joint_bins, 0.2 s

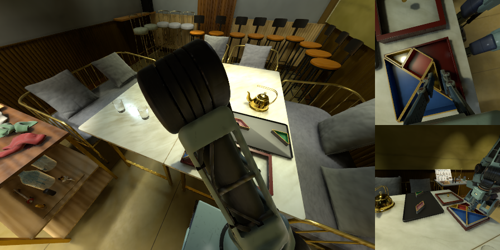R joints -72 38 -33 118 13 40 119, 336 226 42, 0 -26 -97, -100 -5 1, 22. Torso joints 293. Base. Camera -7 165 677, 62 26 -74, 38 -92 0

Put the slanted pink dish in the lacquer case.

128 127 127 128 128 129 128 43 128 128 128 128
